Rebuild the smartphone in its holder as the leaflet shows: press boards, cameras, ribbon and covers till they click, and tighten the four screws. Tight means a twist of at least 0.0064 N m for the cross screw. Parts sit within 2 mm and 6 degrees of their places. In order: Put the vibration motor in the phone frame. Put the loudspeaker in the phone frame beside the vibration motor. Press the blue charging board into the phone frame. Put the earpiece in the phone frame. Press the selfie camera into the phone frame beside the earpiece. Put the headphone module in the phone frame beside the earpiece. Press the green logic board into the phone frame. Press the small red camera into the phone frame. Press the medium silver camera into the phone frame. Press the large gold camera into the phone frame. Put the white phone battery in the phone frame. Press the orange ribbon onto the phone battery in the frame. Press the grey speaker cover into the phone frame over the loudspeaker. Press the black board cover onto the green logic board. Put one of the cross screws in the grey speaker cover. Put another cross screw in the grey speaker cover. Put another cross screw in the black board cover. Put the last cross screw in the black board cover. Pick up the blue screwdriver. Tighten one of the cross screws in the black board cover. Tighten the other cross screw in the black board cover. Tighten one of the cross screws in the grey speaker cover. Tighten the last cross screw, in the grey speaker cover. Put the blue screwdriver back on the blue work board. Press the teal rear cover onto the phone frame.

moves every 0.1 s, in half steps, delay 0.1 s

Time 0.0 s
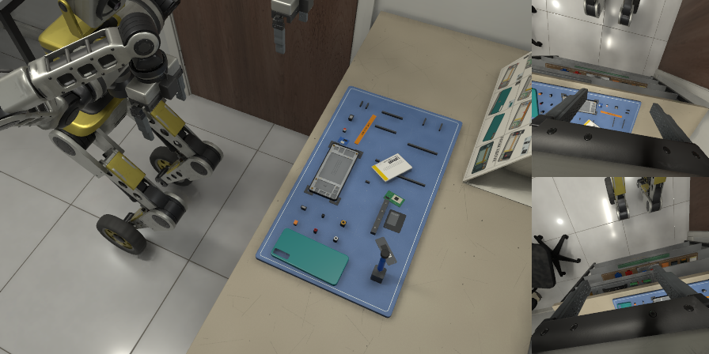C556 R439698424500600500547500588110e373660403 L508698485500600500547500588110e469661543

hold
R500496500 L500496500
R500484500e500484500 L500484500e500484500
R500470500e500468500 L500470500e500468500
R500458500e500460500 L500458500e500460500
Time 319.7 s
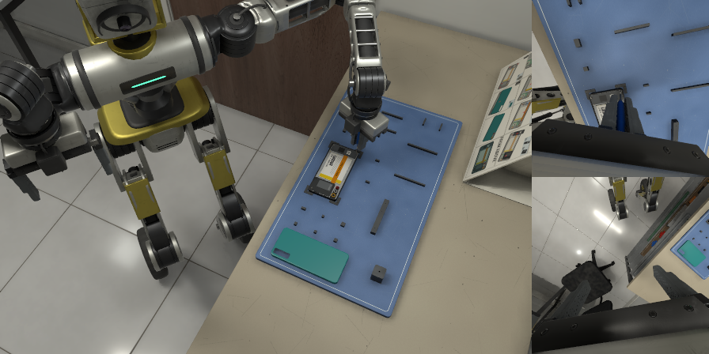C556 R413668365500600500592500540110e348631390 L547747440500600500571500430012e542683511

L500508502500486500500
L500506500500546500500
L500506500500592500500
L500506500500612500500
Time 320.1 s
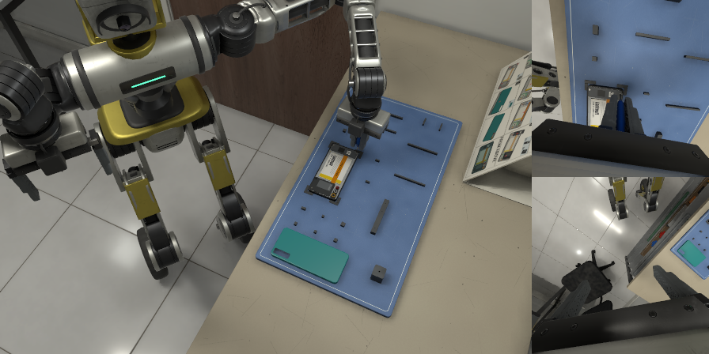C556 R413668365500600500592500540110e348631390 L547748440500600500580500440012e542684511

L500506500500618500500
L500506500502618500500
L500506500502618500500e502504498
L500506500500618500500
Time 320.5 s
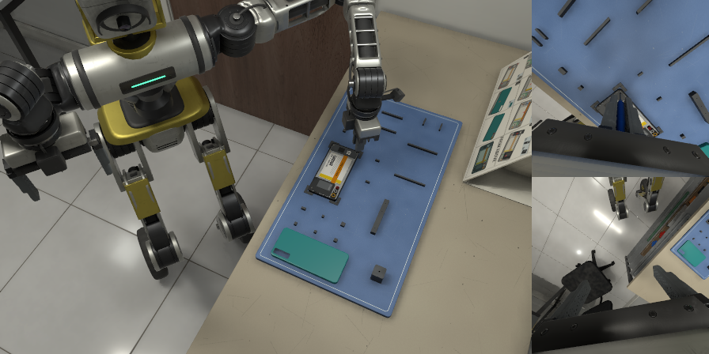C556 R413668365500600500592500540110e348631390 L547748440500600500507500400012e542683511

L500506500500616500500
L500506500500616500500
L498506500500618502500
L498506500500618502500
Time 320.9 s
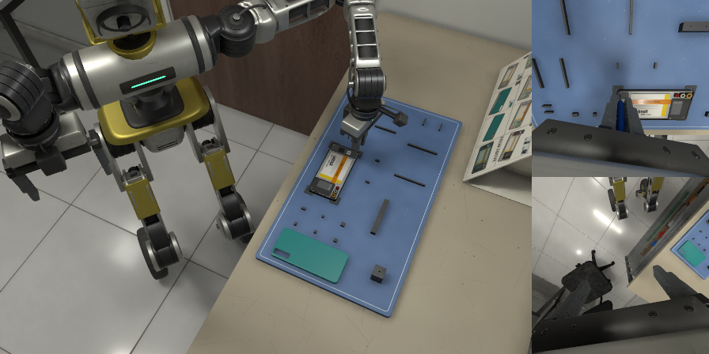C556 R413668365500600500592500540110e348631390 L547748440501600500427501431012e542683511

L498506500500618500500e502504500
L498506500500618500500
L498506500500618502500
L498506500500616502500
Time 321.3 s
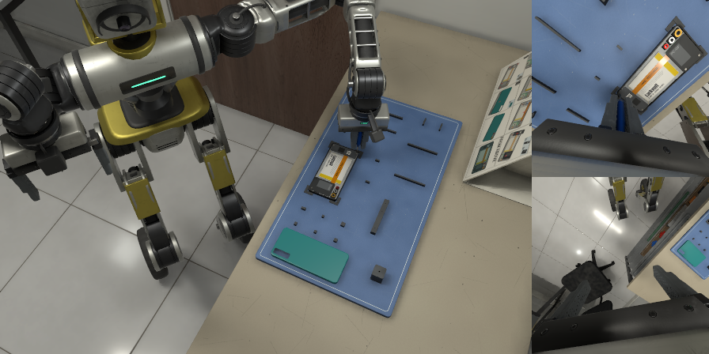C556 R413668365500600500592500540110e348631390 L547748440501600500401501513012e542684511

L498506500500616502500
L498506500500618500500
L498506500500618500500e502506500
L498506500500618502500
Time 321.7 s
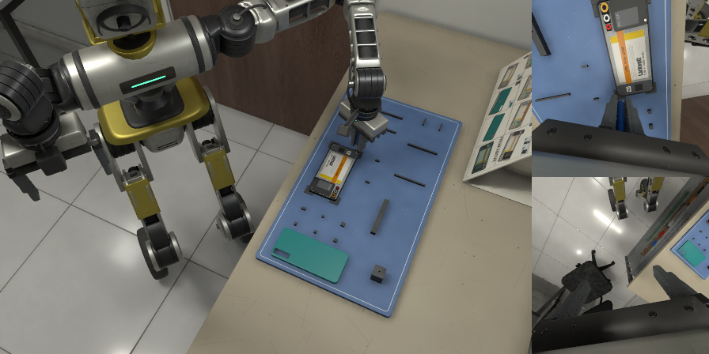C556 R413668365500600500592500540110e348631390 L547748440501600500447500585012e542683511

L498504500502618502500
L498506500502618502500
L498506502500618502500
L498504502500616502500
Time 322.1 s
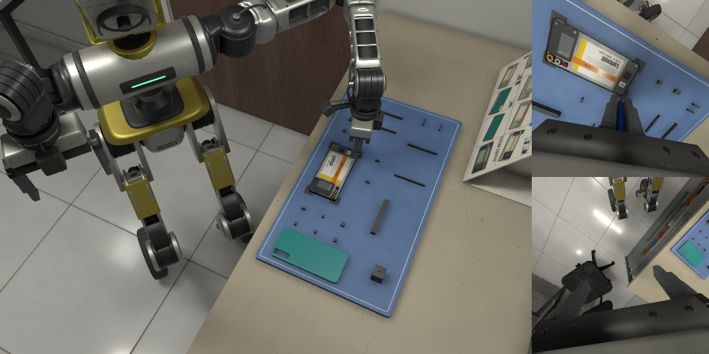C556 R413668365500600500592500540110e348631390 L547748440500600500532500595012e542684511

L498506500500608500500
L498506500500568500500
L498504500500526502500
hold
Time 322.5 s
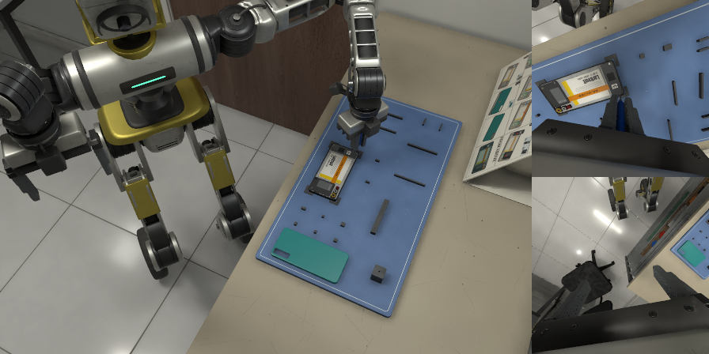C556 R413668365500600500592500540110e348631390 L547748440501600500587500550012e541683511

hold
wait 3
L500500500
L500496500500492500500
L500496500500452500500
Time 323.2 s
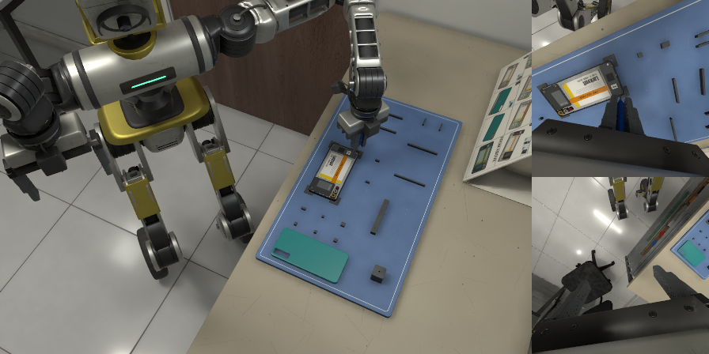C556 R413668365500600500592500540110e348631390 L547748440500600500587500549012e541683511

L500498500500408500500e502506500
L500498500500388500500
L500498500500386500500
L498500500500386502500
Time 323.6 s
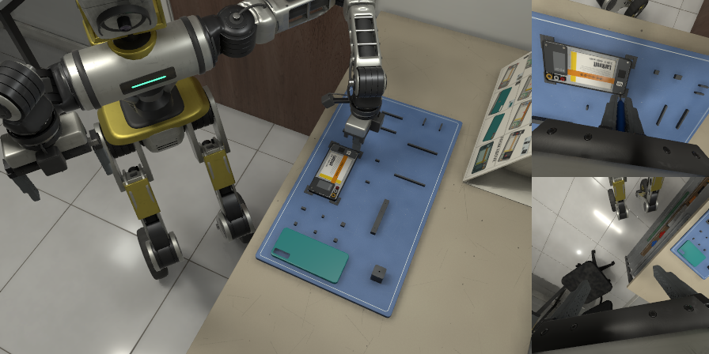C556 R413668365500600500592500540110e348631390 L547747440500600500537500593012e541684511

L500500498500384500500
L500500500500384500500
L500500500500386500500
L500500500500386500500
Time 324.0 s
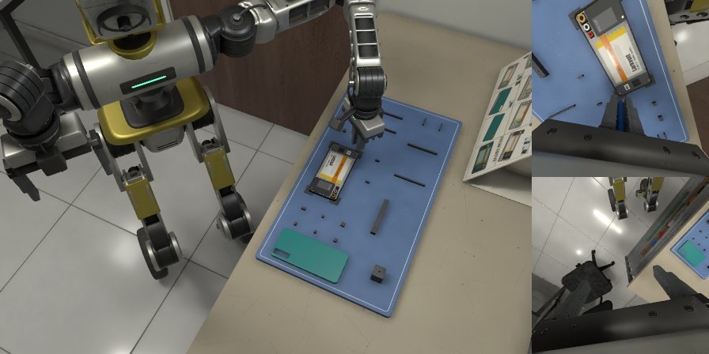C556 R413668365500600500592500540110e348631390 L547747440500600500451500587012e542683511

L500500500500386500500e502504500
L500500500500384500500
L500500498500384500500
L500500500500386500500
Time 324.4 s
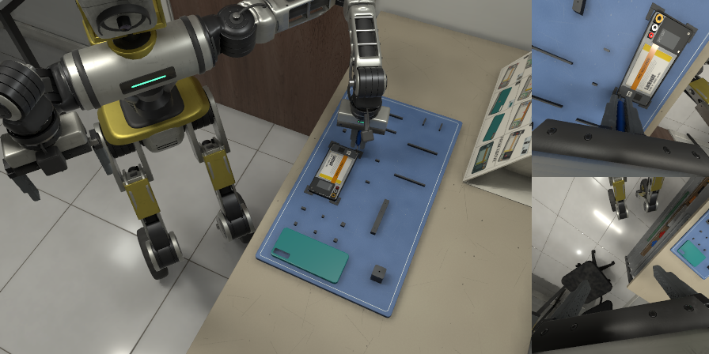C556 R413668365500600500592500540110e348630390 L547747440500600500402500517012e542683511

L500500500500386500500
L500500502500384500500
L502500500500384500500e502506500
L502500500500386500500
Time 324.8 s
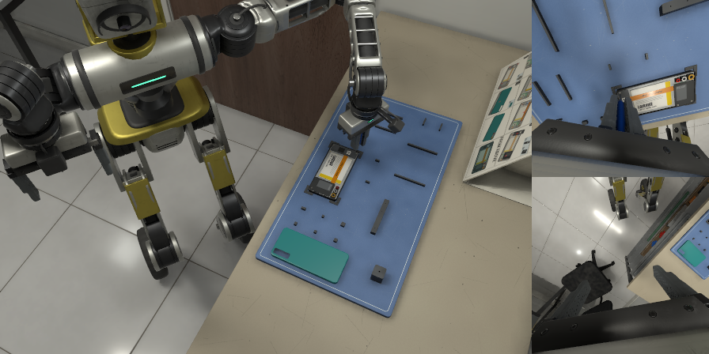C556 R413668365500600500592500540110e348631390 L547747440500600500424500435012e541683511

L500500500500386500500
L498500500500386500500
L500500500500386500500
L500500500500384500500
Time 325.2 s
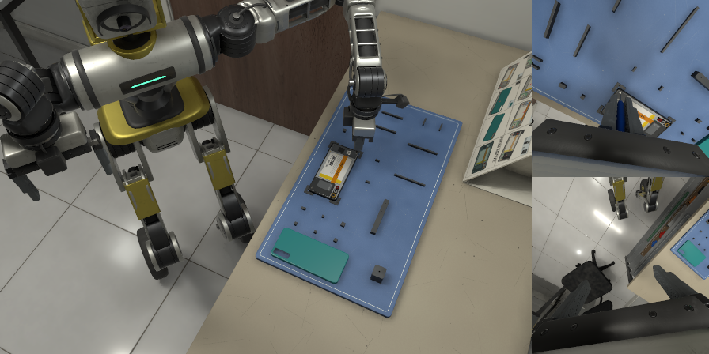C556 R413668365500600500592500540110e348631390 L547747440500600500502500400012e541683511

L500500500502384500500
L500500502502386500500
L500500500500394500500e502506502
L500504500500434500500
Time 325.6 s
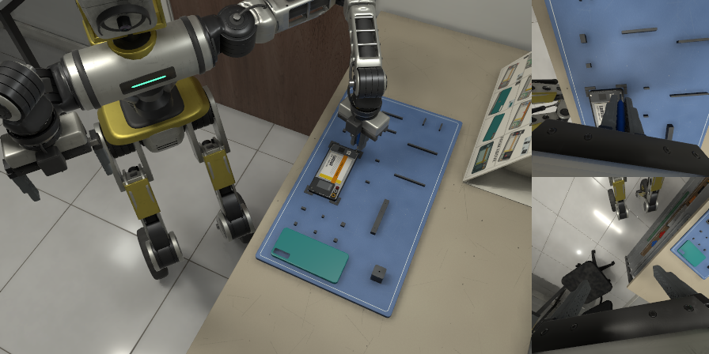C556 R413668365500600500592500540110e348631390 L547747440500600500578500437012e542683511

L498510500500486500500
L500508500500546500500
L500506500500592500500
L500506500500612500500
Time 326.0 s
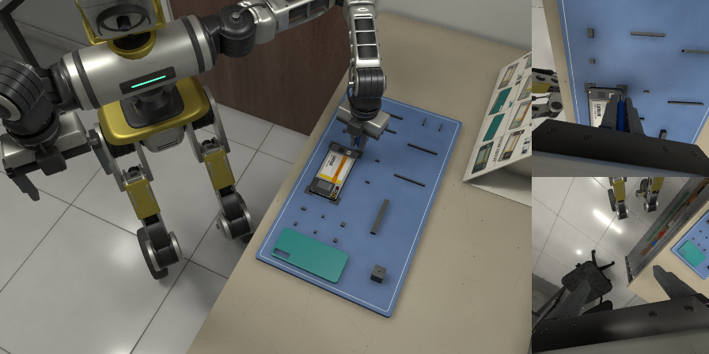C556 R413668365500600500592500540110e348631390 L547748440500600500574500433012e542684511

L500506500500618502500
L500506500500618502500
L498506500500618500500
L498506500500618500500
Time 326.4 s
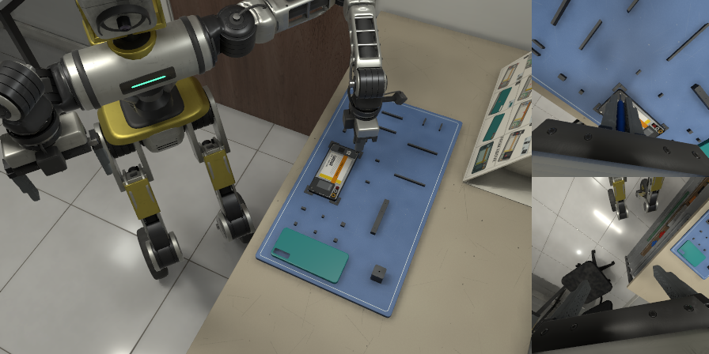C556 R413668365500600500592500540110e348631390 L547748440500600500496500400012e542683511

L498506500500618500500
L498506500500618500500e502504500
L498506500500618502500
L498506500500616502500
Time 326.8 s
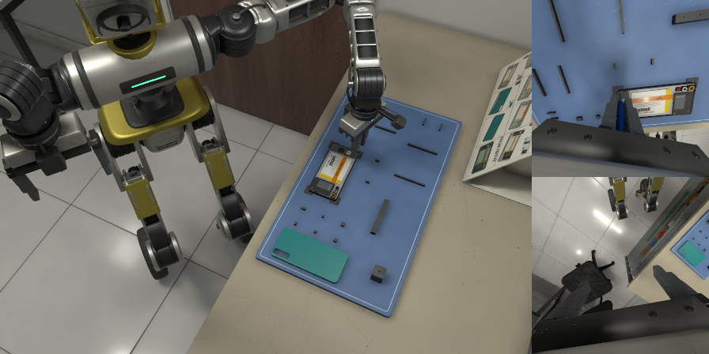C556 R413668365500600500592500540110e348631390 L547748440501600500420501440012e542683511

L498506500500616500500
L498506500500618500500
L498506500502618502500
L498506500502618502500e502504500
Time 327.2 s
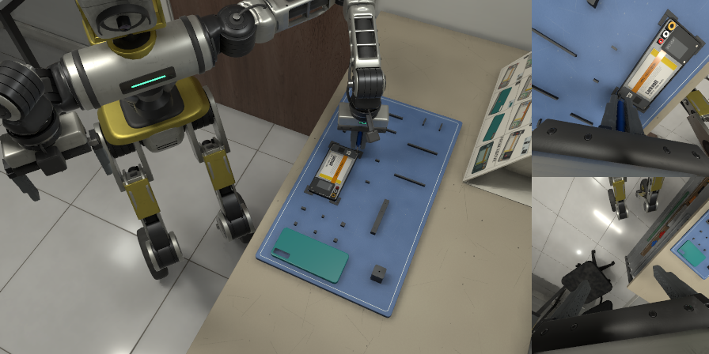C556 R413668365500600500592500540110e348631390 L547748440501600500403501524012e542683511

L498506500500618502500
L498506500500616502500
L498506502500616502500
L498506502500618500500
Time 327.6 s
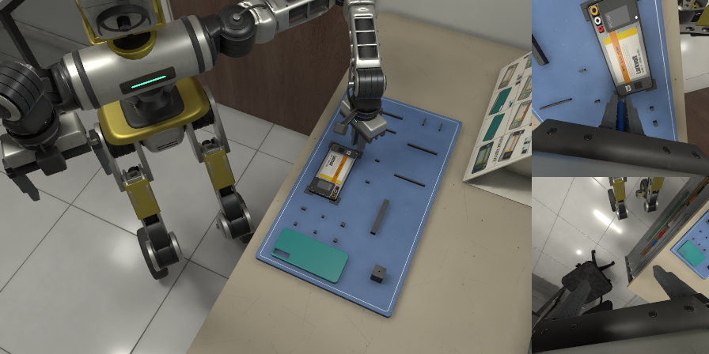C556 R413668365500600500592500540110e348631390 L547748440500600500457500590012e542683511

L498506502500618500500
L498506500502618502500e502504500
L498506500502618502500
L498506500502616502500
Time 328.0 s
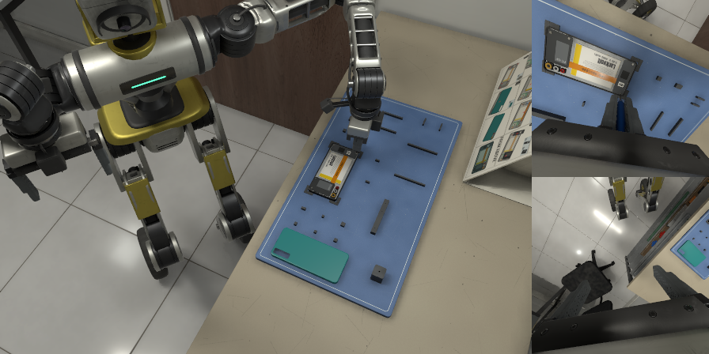C556 R413668365500600500592500540110e348631390 L547748440500600500543500590012e542683511

L500506502500608500500
L500506502500568500500
L500506500500526500500
hold
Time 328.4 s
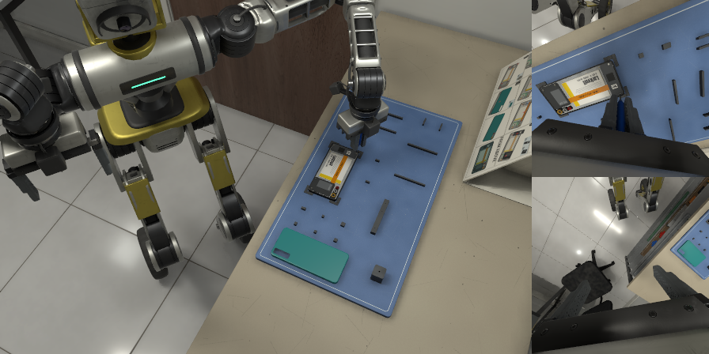C556 R413668365500600500592500540110e348631390 L547748440501600500587500549012e541683511

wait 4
L500500500
L500496500502492502500
L500494500500452502500
Re500498500 L500496500500408500500e500506502
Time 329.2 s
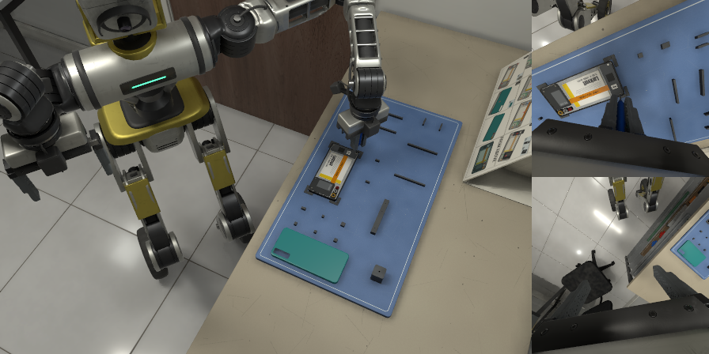C556 R413668365500600500592500540110e348631390 L547748440500600500587500550012e542683511

L500500500500388500500
L500500498500386500500
L500500500500386500500
L500500500500384500500
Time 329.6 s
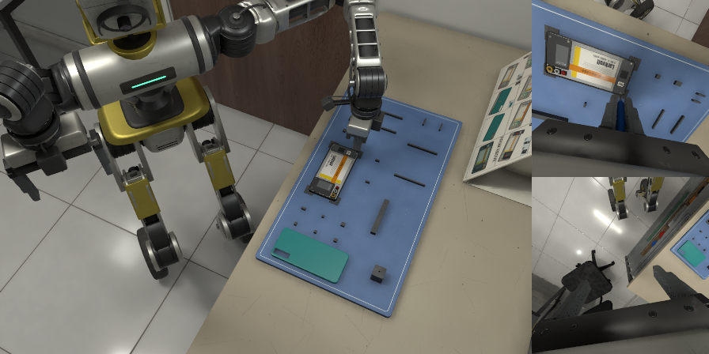C556 R413668365500600500592500540110e348631390 L547747440500600500526500596012e542684511

L500500500500384500500
L500500500500386500500
L500500500500386500500
L500500500500384500500
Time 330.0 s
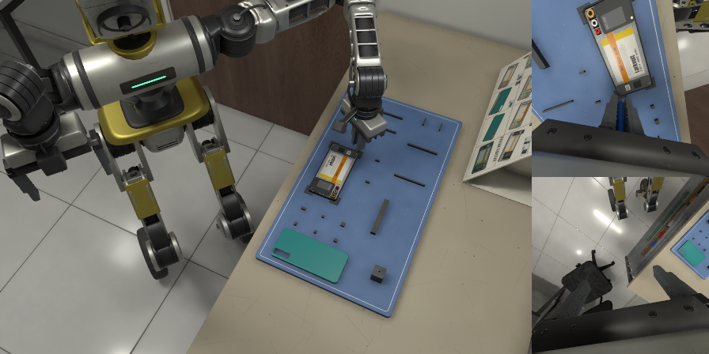C556 R413668365500600500592500540110e348631390 L547747440500600500442500582012e541683511

L500500500500384500500e502506500
L500500500500386500500
L500500498500386500500
L500500500500386500500
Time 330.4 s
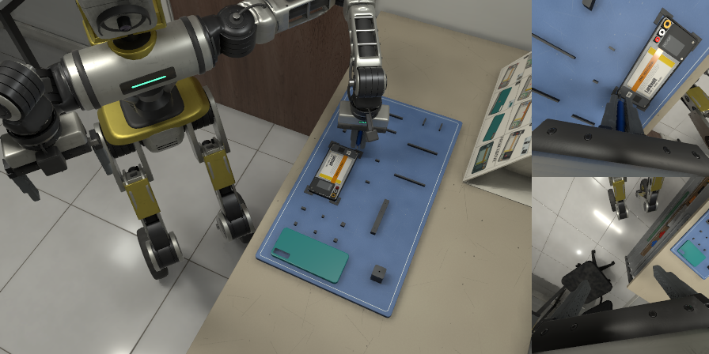C556 R413668365500600500592500540110e348631390 L547747440500600500400500507012e541684511

L500500500500384500500
L500500500500384500500
L502500500500386500500
L500500500500386500500
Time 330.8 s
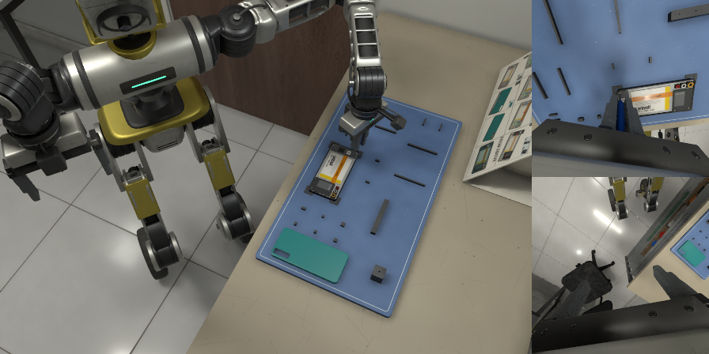C556 R413668365500600500592500540110e348631390 L547747440500600500432500427012e542683511

L500500502500384500500e502506500
L500500500500384500500
L500500500500386500500
L500500500500386500500
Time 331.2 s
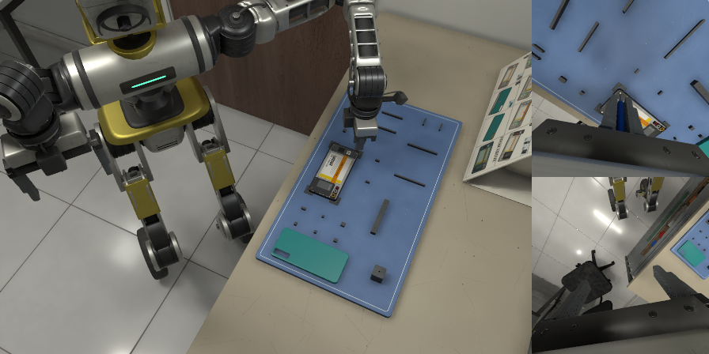C556 R413668365500600500592500540110e348630390 L547747440500600500513500401012e541684511

L500500500500386500500
L500500500500392500500
L498506502500434502500
L498512502500486502500
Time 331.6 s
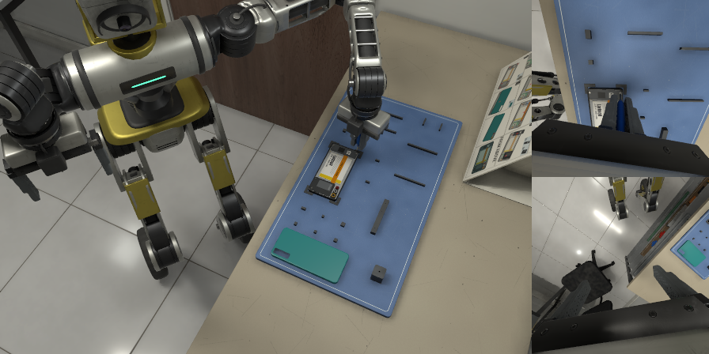C556 R413668365500600500592500540110e348631390 L547747440501600500584500445012e542683511

L500508500500546500500
L500508500500594500500
L500508500500612500500e502506498
L500508500500616500500e500508498
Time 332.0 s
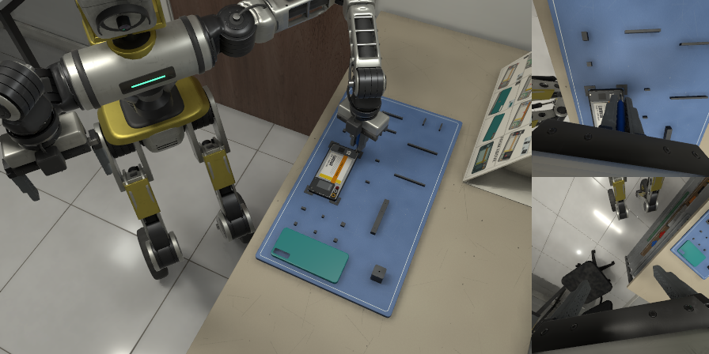C556 R413668365500600500592500540110e348630390 L547748440500600500567500425012e541683511

L500508500500618500500
L500508500500618500500
L498508498500618500500
L498508498500618500500
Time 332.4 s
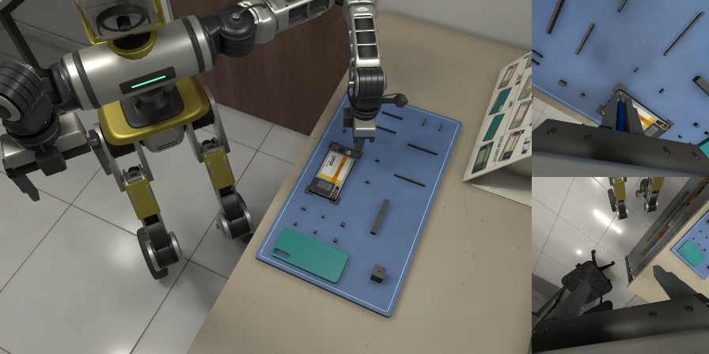C556 R413668365500600500592500540110e348631390 L547748440500600500485500401012e541684511

L498508498500618500500
L498508500500618502500
L498508500500618502500
L498508500500618500500
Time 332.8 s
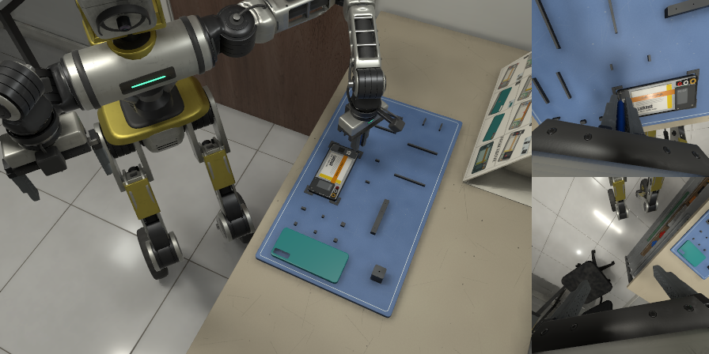C556 R413668365500600500592500540110e348631390 L547748440500600500414500449012e542683511

L498508500500618500500e502504500
L498508500500618502500e500508500
L498508500502618502500
L498508500502618502500
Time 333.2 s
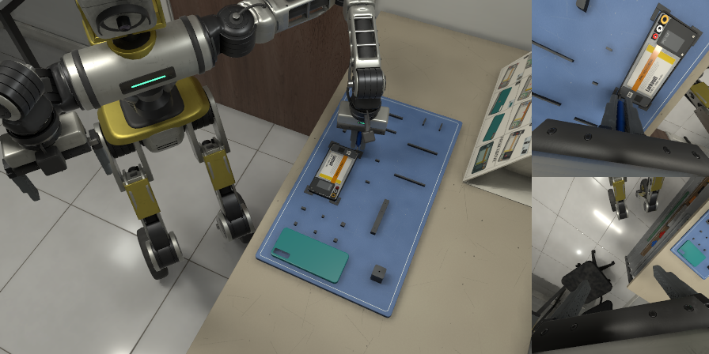C556 R413668365500600500592500540110e348631390 L547748440501600500406501534012e542684511

L498508502500618502500
L500508502500616502500
L500508502500616500500
L500508502500618500500
